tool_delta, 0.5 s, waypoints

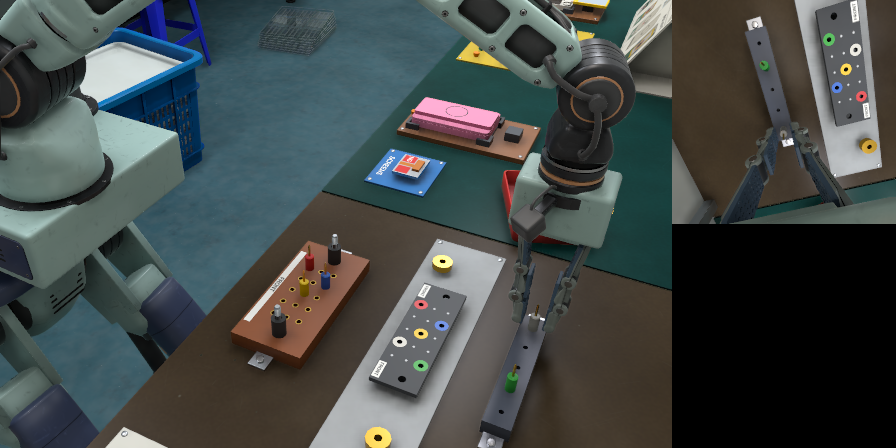R 235 560 586, -1 100 -1, -90 0 44, 23. Camera 613, 0 60 80, 100 0 0

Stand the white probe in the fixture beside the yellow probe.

R500499509500500500500
